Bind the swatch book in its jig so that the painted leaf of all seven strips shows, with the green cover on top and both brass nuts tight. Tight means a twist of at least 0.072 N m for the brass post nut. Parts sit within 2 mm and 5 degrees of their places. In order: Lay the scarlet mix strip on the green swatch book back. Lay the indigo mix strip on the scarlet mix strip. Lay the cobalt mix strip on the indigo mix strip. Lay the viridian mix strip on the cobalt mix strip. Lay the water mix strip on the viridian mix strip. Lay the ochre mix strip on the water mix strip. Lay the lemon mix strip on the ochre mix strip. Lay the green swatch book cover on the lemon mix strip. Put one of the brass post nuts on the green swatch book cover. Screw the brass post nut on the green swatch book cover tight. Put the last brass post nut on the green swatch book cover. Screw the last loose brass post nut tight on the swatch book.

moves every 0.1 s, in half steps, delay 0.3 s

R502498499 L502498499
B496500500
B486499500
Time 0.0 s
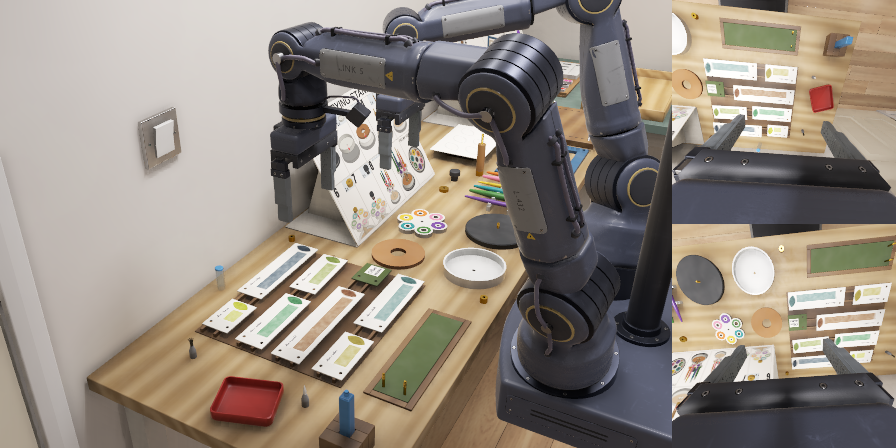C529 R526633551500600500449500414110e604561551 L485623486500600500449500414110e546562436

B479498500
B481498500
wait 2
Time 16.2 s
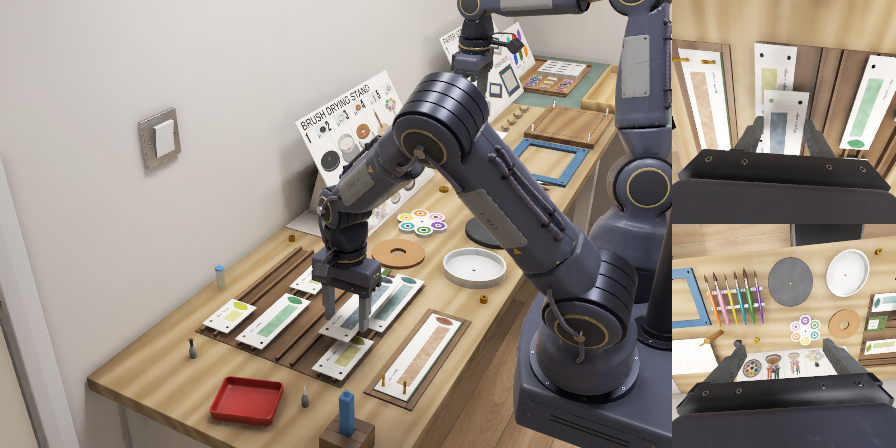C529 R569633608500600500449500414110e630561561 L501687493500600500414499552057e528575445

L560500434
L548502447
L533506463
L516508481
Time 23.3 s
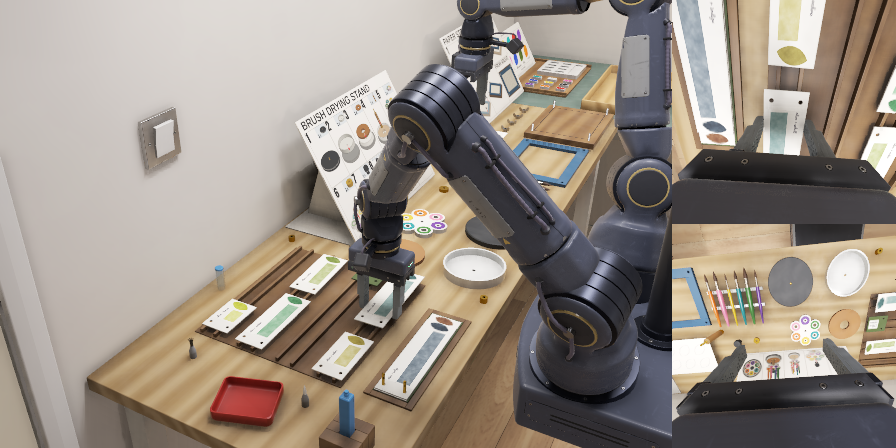C529 R569633609500600500449500414110e630561561 L515692511500600500414500551057e528576459

L516496399
L515498402
L515500406
L515502419
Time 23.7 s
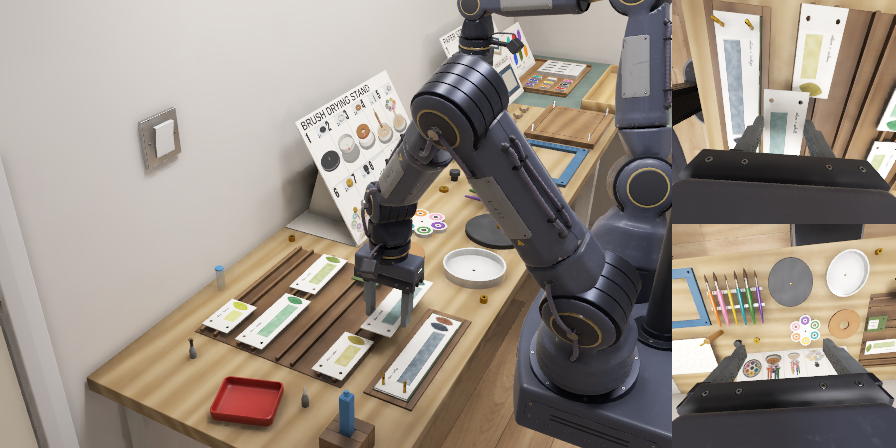C529 R569633608500600500449500414110e630561561 L519687493500600500414500551057e537569442

L511504440500502500500
L508506460
L505506479
L503504490
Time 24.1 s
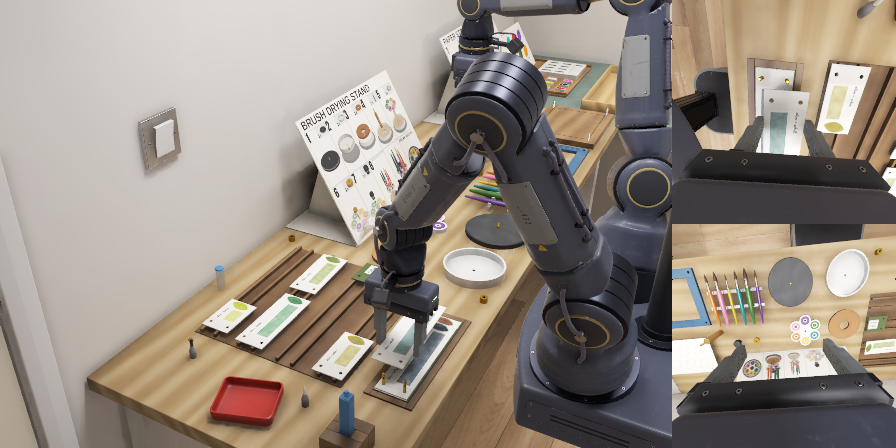C529 R569633608500600500449500414110e630561561 L522688474500600500414500551057e544566432

hold
hold
hold
L500500500
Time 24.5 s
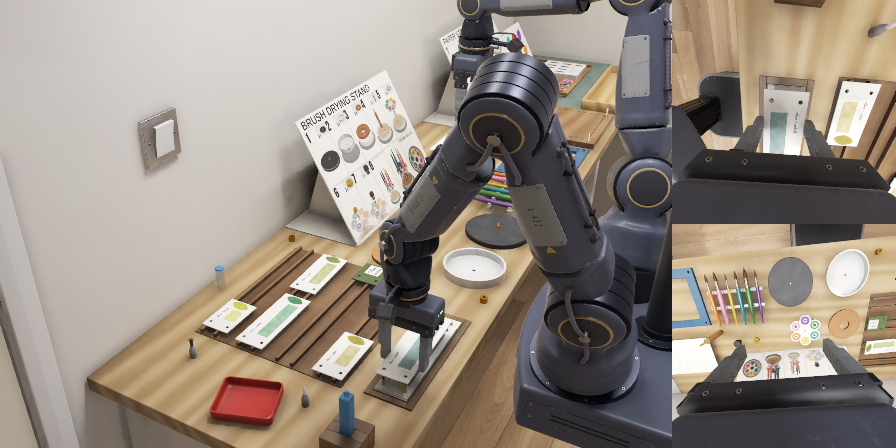C529 R569633608500600500449500414110e630561561 L522689471500600500414500552057e544566431

L500502500
L500506500
L502508499
L502508499
L502508499
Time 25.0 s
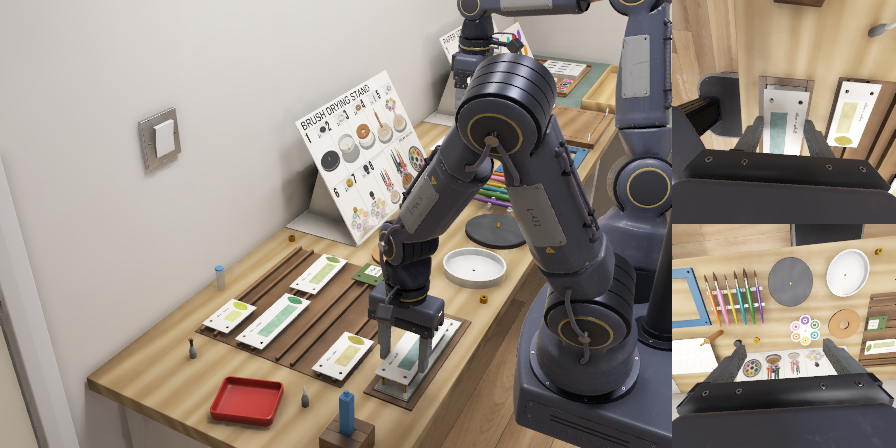C529 R569633608500600500449500414110e630561561 L522689471500600500414500552057e544566431

L501516497
L501522497
L502520499
L502512499500500500515
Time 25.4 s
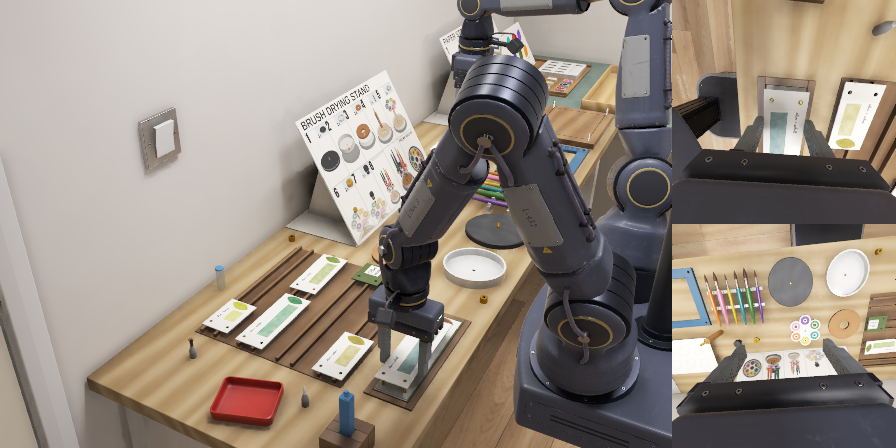C529 R569633608500600500449500414110e630561561 L522692471500600500414500552057e542567432

L502506499500500500510
hold
hold
hold
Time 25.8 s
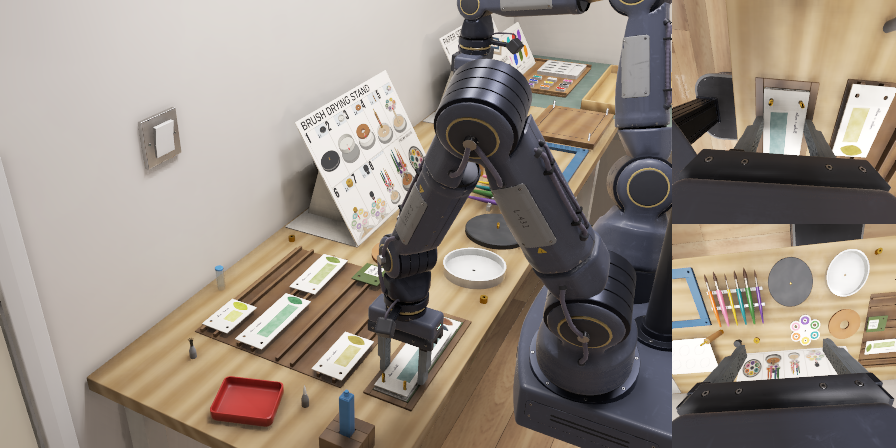C529 R569633608500600500449500414110e630561561 L522695471500600500414500552057e538569435

hold
hold
hold
L502496499
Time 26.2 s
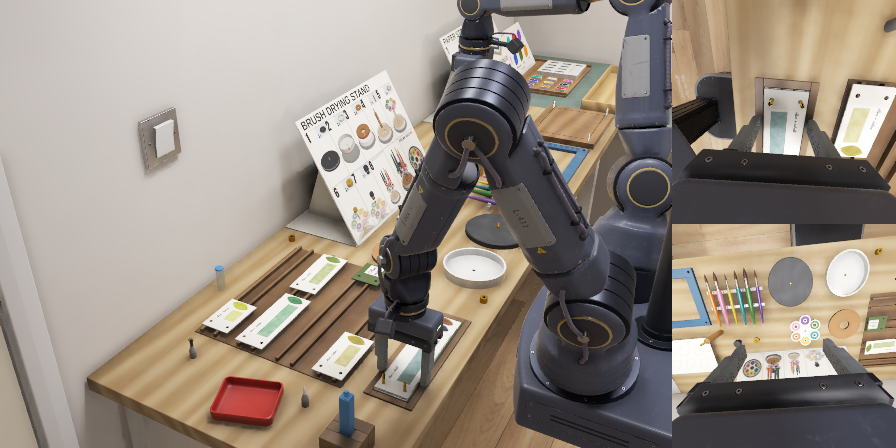C529 R569633608500600500449500414110e630561561 L522695471500600500414500552067e538569435

L500492500
L496480501
L487470505
L466470518
L443478531
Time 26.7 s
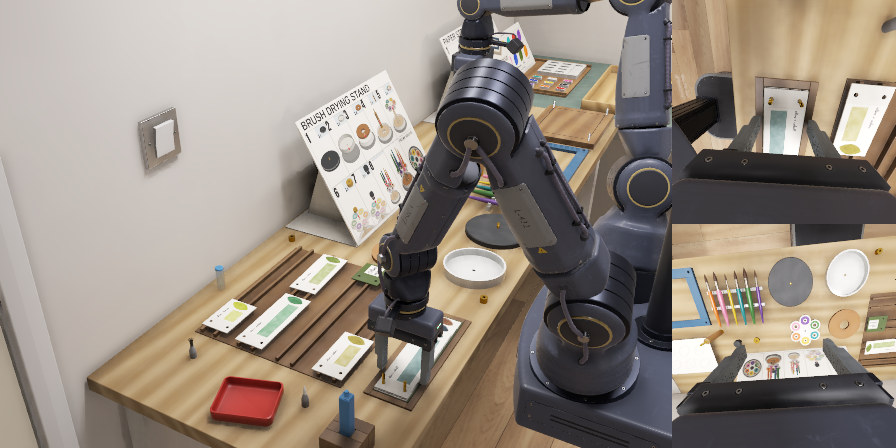C529 R569633608500600500449500414110e630561561 L522694471500600500414500552067e539568435

L424488543
L414494549
L411498548
L409500548
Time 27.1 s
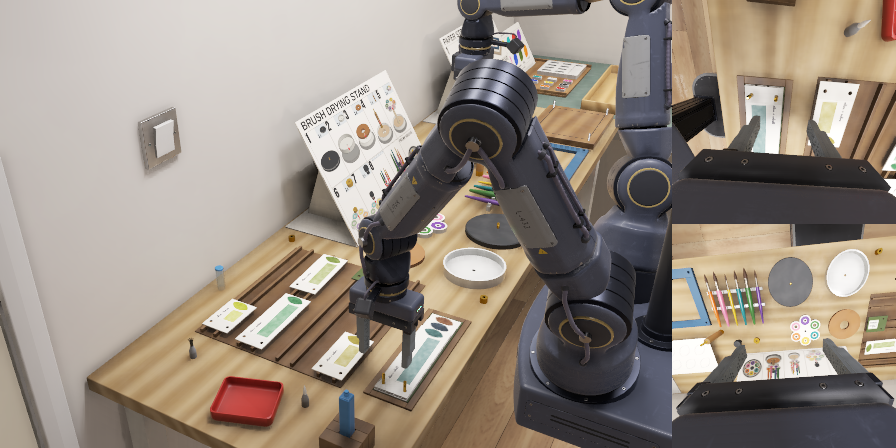C529 R569633608500600500449500414110e630561561 L513689476500600500414500552067e539568433

L408500549
L411500548
L411498548
L412498550
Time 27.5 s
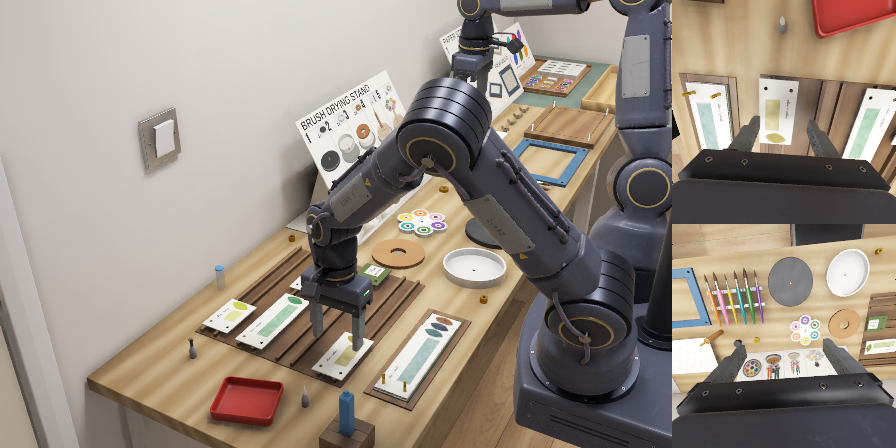C529 R569633608500600500449500414110e630561561 L493689486500600500414500552067e528575440

L417502546
L422506543
L443510531
L467514519
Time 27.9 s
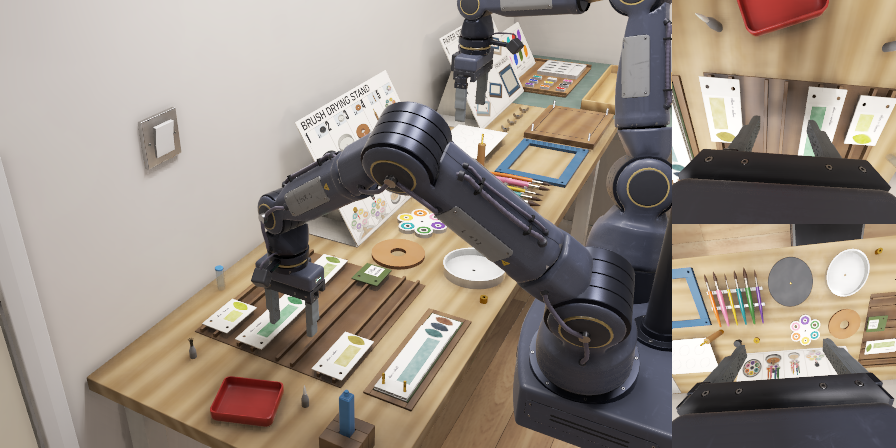C529 R569633608500600500449500414110e630561561 L473689496500600500414500552067e519585447

L486512508
L494508502
hold
hold
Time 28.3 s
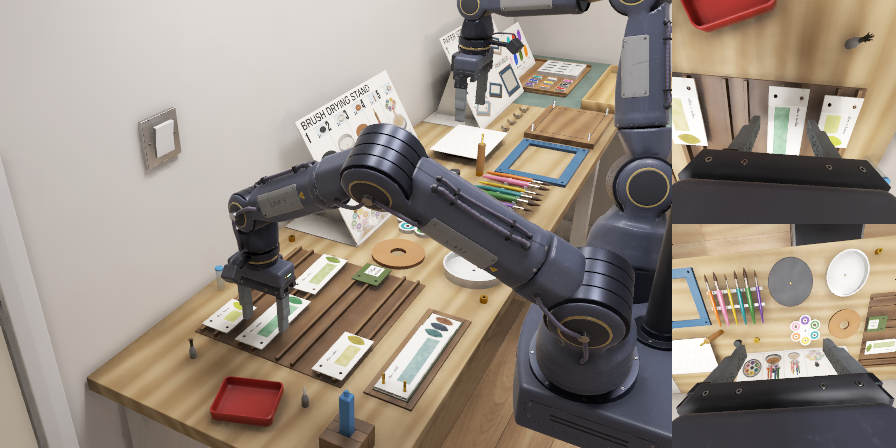C529 R569633608500600500449500414110e630561561 L462692502500600500414500552067e512595454

hold
L502500499
L502504499
L501512497
L501516497500498500500
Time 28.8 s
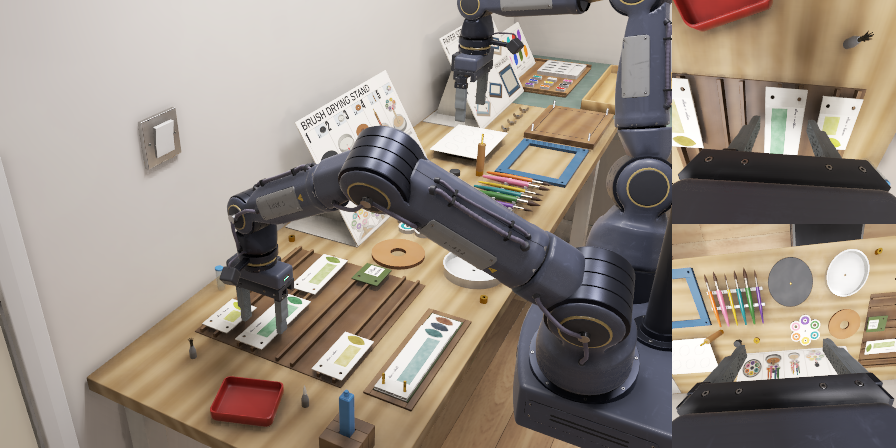C529 R569633608500600500449500414110e630561561 L462692502500600500414500552067e511595455

L501512497
L502506499
hold
L502500499
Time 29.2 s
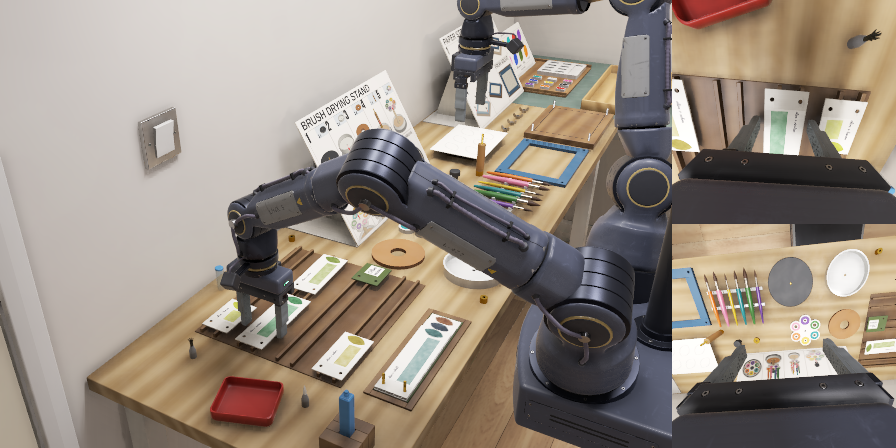C529 R569633608500600500449500414110e630561561 L462695502500600500414500551067e511596455

L502498499500500500460
L502498499500500500460
L502498499500500500460
hold
L502498499500500500460
L502500499500500500490
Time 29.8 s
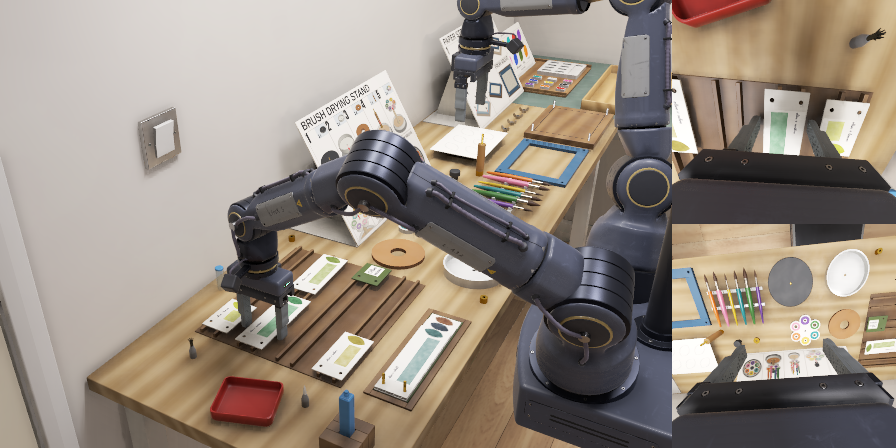C529 R569633608500600500449500414110e630561561 L462696502500600500414500551067e511597455

L502498499500500500490
L501496497500500500490
L501490497
L505478496
L515466494
L536462482
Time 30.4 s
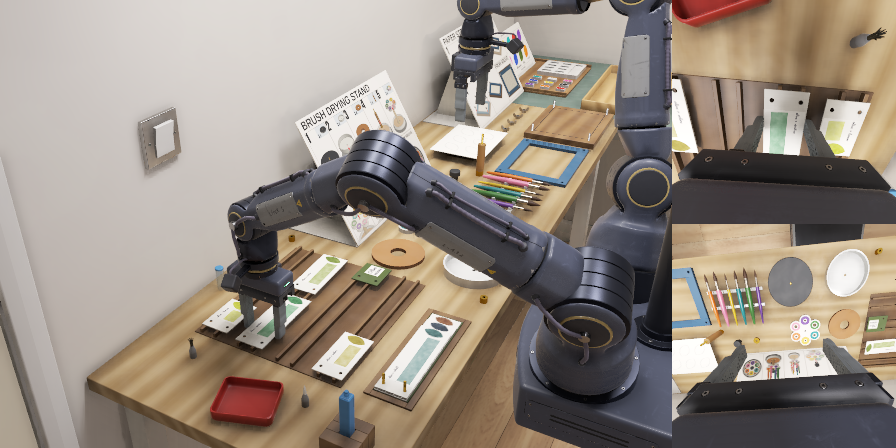C529 R569633608500600500449500414110e630561561 L462695502500600500414500551057e511596455

L557468469
L576480457
L588492450
L595498447
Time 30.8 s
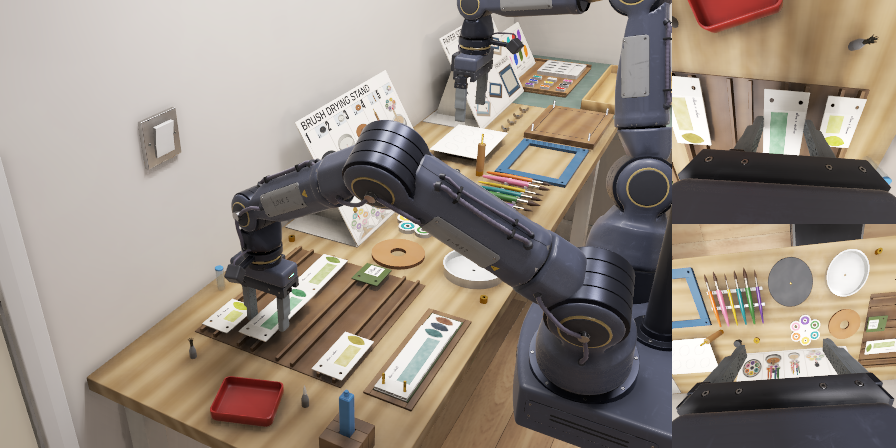C529 R569633608500600500449500414110e630561561 L467689500500600500414500551057e516588450

L594498448
L594498448
L595498447
L592498451
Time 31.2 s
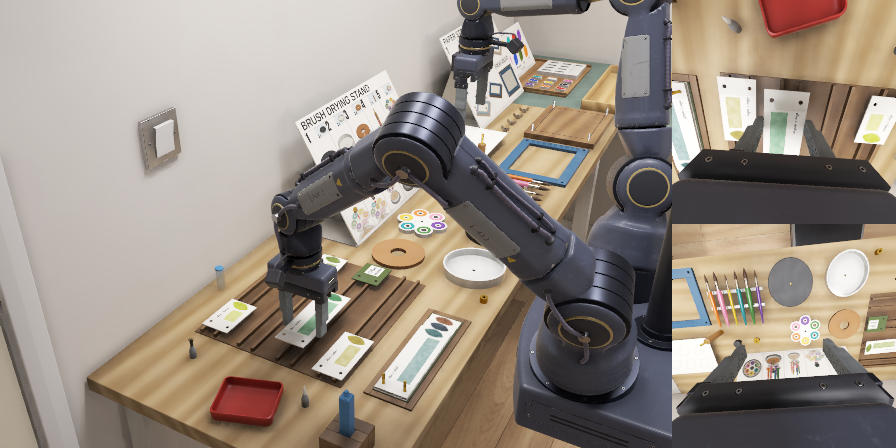C529 R569633608500600500449500414110e630561561 L486687490500600500414500551057e526577442

L592498451
L587500453
L576500457
L558504467
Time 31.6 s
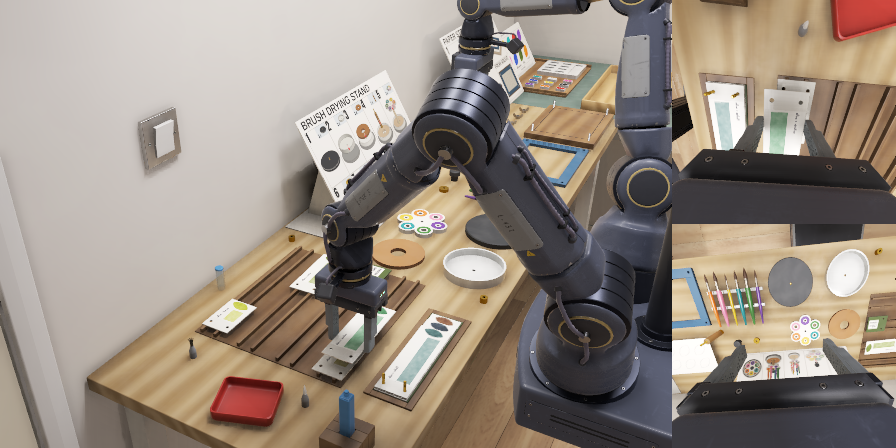C529 R569633608500600500449500414110e630561561 L503687481500600500414500551057e534571437

L539506478
L522508489
L509504494
L503502497
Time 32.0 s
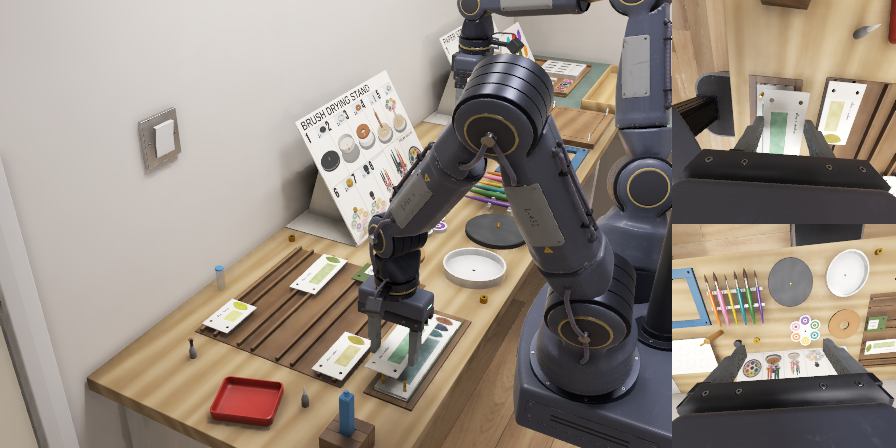C529 R569633608500600500449500414110e630561561 L520688471500600500414500551057e544566431

hold
hold
L502500499
L502502499
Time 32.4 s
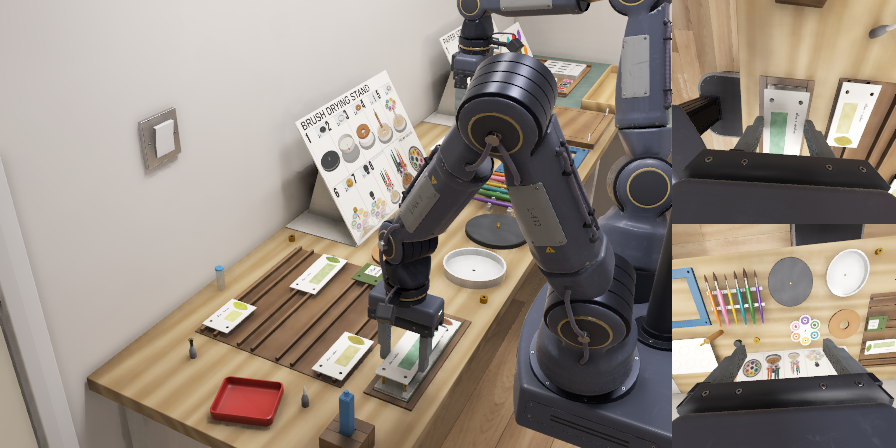C529 R569633608500600500449500414110e630561561 L522689471500600500414500551057e544566431

L500506500
L500508500
L502508499
L502508499
L502514499
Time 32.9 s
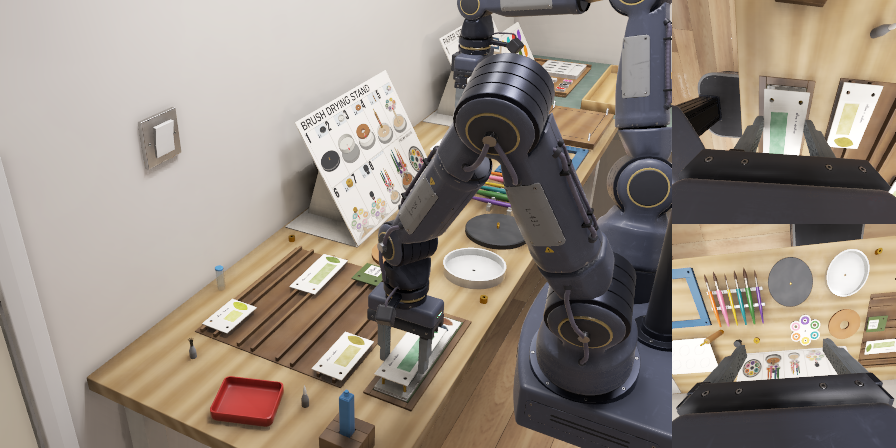C529 R569633608500600500449500414110e630561561 L522690471500600500414500551057e543567432

L502520499
L502518499
L502512499501500502514
L502504499501500502510
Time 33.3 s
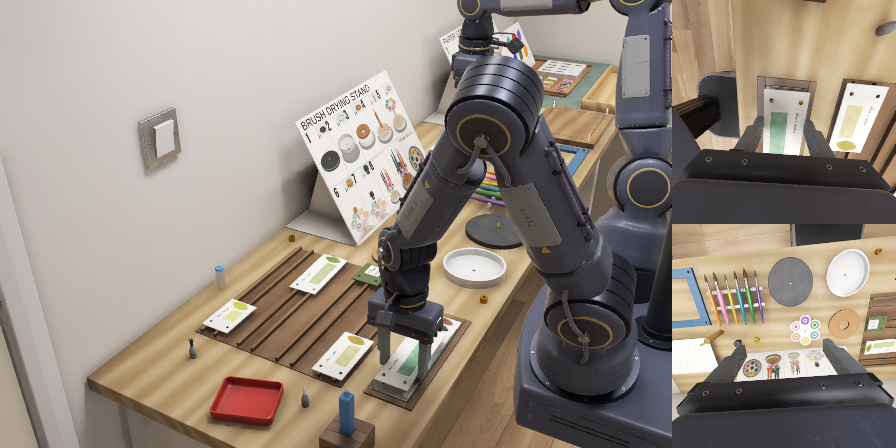C529 R569633608500600500449500414110e630561561 L522693471500600500414500551057e541567433

hold
hold
hold
hold
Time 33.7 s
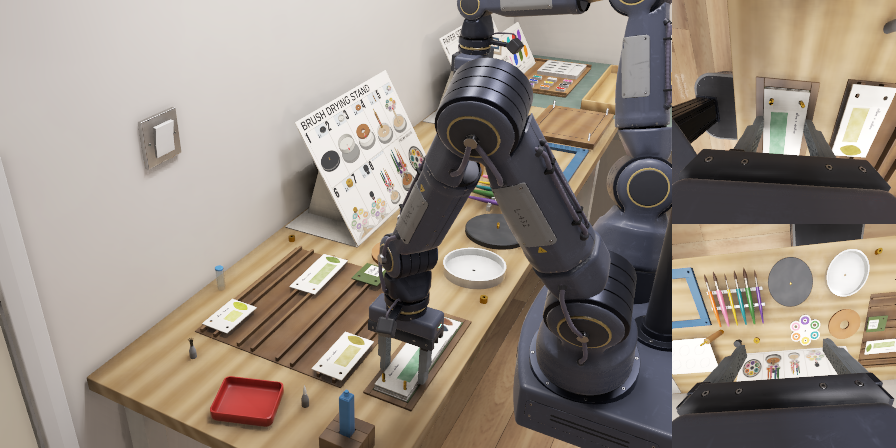C529 R569633608500600500449500414110e630561561 L522695471500600500414500551062e539568435

L499496498
L500490500
L498480507
L492472518
L479474540
